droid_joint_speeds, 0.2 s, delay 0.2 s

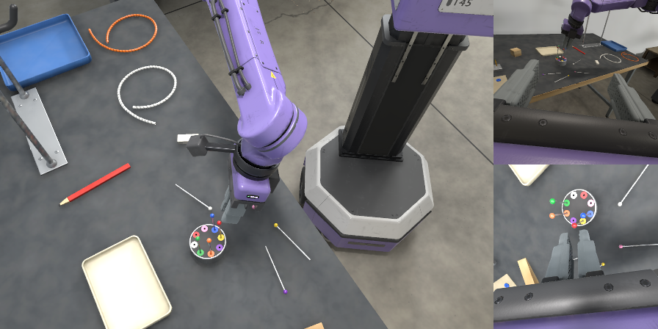R joints 125 66 45 95 58 84 84, 555 -464 135, 22 -27 -94, -97 -18 -18, 13. L joints 123 37 38 98 63 -62 69, 520 26 274, 0 -100 -7, -100 0 -1, 94. Torso joints 777. Camera 845 -413 785, -51 -4 -86, -10 100 1

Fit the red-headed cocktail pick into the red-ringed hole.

[-0.10, -0.02, 0.00, -0.05, 0.02, -0.12, 0.06, 0.87, 0.01, 0.01, 0.00, 0.01, 0.00, 0.00, 0.00, 0.00, 0.000]
